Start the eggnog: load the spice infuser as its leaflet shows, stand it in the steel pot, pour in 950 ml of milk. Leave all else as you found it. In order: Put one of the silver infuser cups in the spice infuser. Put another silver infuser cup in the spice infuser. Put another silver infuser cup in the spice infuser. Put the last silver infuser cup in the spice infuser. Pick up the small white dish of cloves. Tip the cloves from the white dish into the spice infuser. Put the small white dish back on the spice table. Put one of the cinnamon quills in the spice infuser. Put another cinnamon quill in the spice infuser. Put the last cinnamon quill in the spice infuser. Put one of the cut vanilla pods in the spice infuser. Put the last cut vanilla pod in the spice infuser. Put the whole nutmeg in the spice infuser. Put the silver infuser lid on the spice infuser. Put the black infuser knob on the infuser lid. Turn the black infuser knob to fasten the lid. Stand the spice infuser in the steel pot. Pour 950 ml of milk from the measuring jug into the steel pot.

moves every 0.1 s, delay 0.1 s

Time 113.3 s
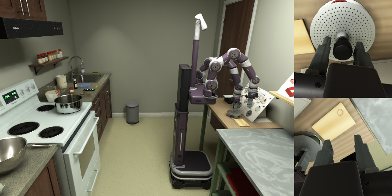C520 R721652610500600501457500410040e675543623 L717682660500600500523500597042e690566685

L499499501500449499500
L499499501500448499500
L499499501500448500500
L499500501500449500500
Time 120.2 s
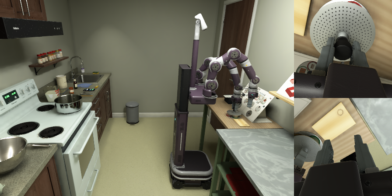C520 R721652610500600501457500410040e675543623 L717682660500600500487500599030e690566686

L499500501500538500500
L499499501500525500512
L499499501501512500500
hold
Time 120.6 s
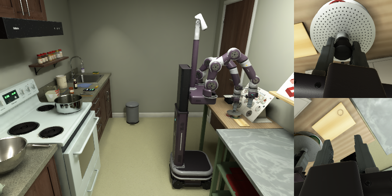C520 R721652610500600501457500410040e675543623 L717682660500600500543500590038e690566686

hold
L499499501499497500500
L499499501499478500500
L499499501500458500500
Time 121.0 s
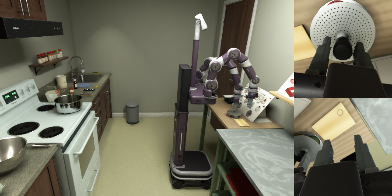C520 R721652610500600501457500410040e675543623 L717682660500600500544500590042e689566686

L499500501500449500500
L500500501500448500500
L499499501500449500500
L499499501500449500500
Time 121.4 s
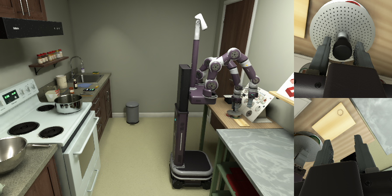C520 R721652610500600501457500410040e675543623 L717682660500600500473500596042e690566686

L499499501501448500500
L499499501501448500500
L499499500500449499500
L499499501500448499500
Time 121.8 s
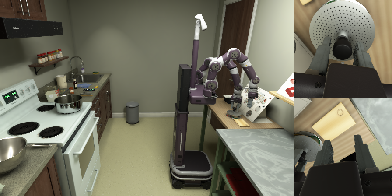C520 R721652610500600501457500410040e675543623 L717682660500600500412500548042e690566685

L499499501500449500500
L499500501500449500500
L500500501500448500500
L499499501500448500500
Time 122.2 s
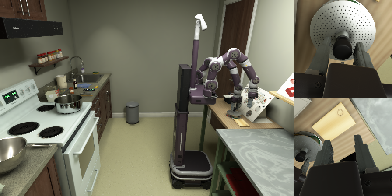C520 R721652610500600501457500410040e675543623 L717682660500600500404500470042e689566685

L499499501500449500500
L499499501500449499500
L499499501500448499500
L499499501500449500500
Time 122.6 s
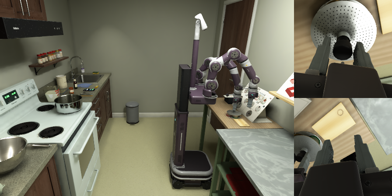C520 R721652610500600501457500410040e675543623 L717682660500600500455500411042e689566685

L499499501500449500500
L499499501500449499500
L499499501499449499500
L499500501499448500500
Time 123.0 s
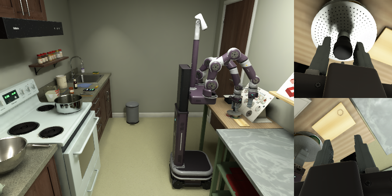C520 R721652610500600501457500410040e675543623 L717682660500600501533501405042e689566685

L499500501500448500500
L500499500500449500500
L499499500500449499500
L499499501500448499500
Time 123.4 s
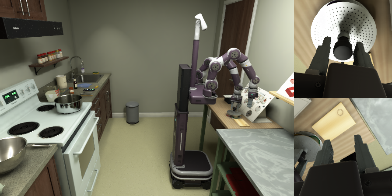C520 R721652610500600501457500410040e675543623 L717682660500600500591500458042e690566686

L499499501500449500500
L499499501500451500500
L499499501500463499500
L499499501500477499500
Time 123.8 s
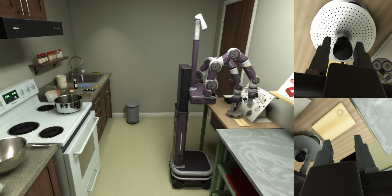C520 R721652610500600501457500410040e675543623 L717682660500600500594500535042e690566686

L499499501500488500500
hold
hold
L499500501500501500480
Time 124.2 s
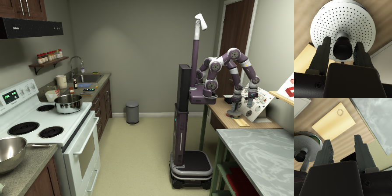C520 R721652610500600501457500410040e675543623 L717682660500600500584500555042e689566686

hold
L499499501
hold
L499500501500501500500
L499503501500508500500
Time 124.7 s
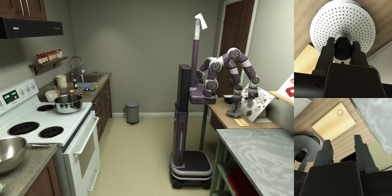C520 R721652610500600501457500410040e675543623 L717682660500600500584500554030e690566686

L499506501500518500500
L499507501499532500500
L499507501499544500500
L499507501500549500500
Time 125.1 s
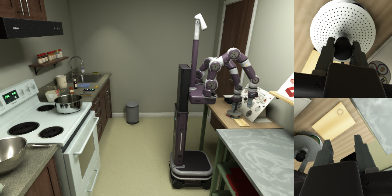C520 R720651610500600500457500410040e675543623 L717682660500600500596500528030e690567685

L499507501501550500500
L499506501501550501500
L499506501500550501500
L499506501500550501500
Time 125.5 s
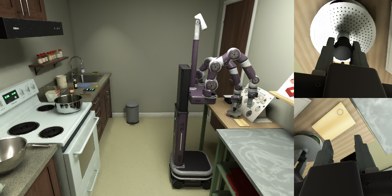C520 R721652610500600500457500410040e675543623 L717682660501600500589500455030e690567685

L499506501500550500500
L499506501500550500500
L499506501500550501500
L499506501500550501500
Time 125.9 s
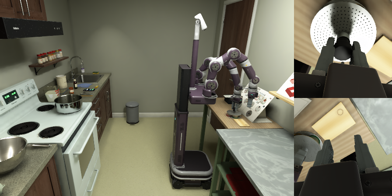C520 R721652610500600500457500410040e675543623 L717682660501600500533500406030e690567685

L499506501500550500500
L499506501500550500500
L499506501500550500500
L499506501500550500500
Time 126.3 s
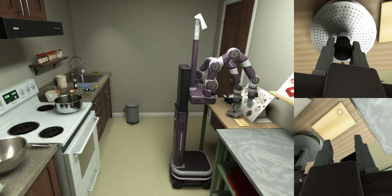C520 R721651610500600500457500410040e675543623 L717683660500600500458500409030e690567685

L499506501500550500500
L499506501501549500500
L499506501501550500500
L499505501500550501500
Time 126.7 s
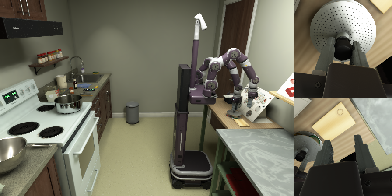C520 R721651610500600500457500410040e675543623 L717683660501600500407500463030e690567685

L499505501500551501500
L499505502500550500500
L499505502500548500500
L499504502500538500500
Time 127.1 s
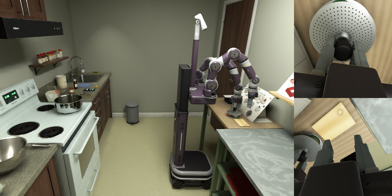C520 R721652610500600501457500410040e675543623 L717683660500600500407500537031e690567685

L499503501500525500500
L499503501500513500500
hold
hold
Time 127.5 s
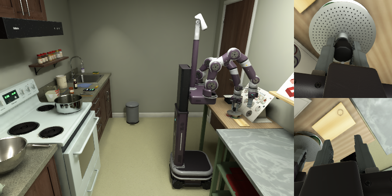C520 R721652610500600501457500410040e675543623 L717683660500600500429500570030e690567685

hold
hold
R501495504498493497540 L499496501
R503490507496485494540 L499488501
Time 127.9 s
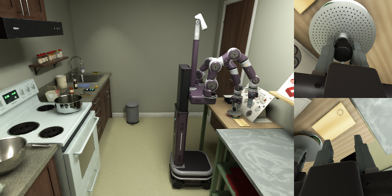C520 R721652610500600501457500410040e675543623 L717683660500600500429500571030e690567685

R504488508495483493540 L499478501
R503488509495483493519 L499471503
R503489509495484493500 L504464510499500497500
R504489508495484493500 L511460518499500495500
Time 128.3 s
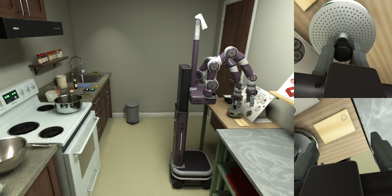C520 R723647613510599495480497402094e669540626 L717676660500600500430500571030e687562688

R504489509496483493500 L514458524499500495500
R504489509496483493500e491492504 L515458526500500495500e493486515
R504489508495484494500 L516458528500500495500
R504489509495484494500 L517457529499500495500
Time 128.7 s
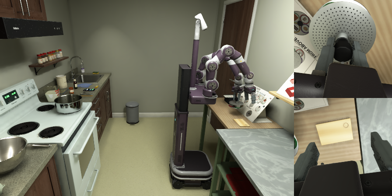C520 R725643616523597492505491401094e663537628 L723658669507600499430506571030e682550698

R503488509495484493500 L517459531499500495500
R503488509496484493500 L518460531499500494500
R504489509496483493500 L518460531500500494500
R504488509495483493500 L519459531500500494500
